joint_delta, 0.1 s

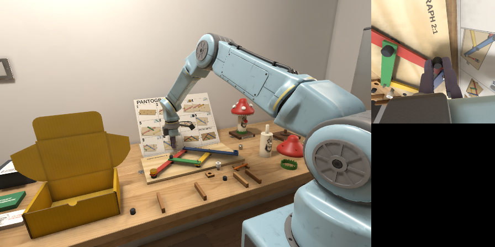R joints 85 60 12 73 -28 57 -84, 185 -623 63, 0 0 -100, -1 -100 0, 15. Torso joints 510. Base. Camera 377 144 403, -30 -91 -29, -94 33 -5

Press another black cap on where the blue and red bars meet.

R536490501511499499467485
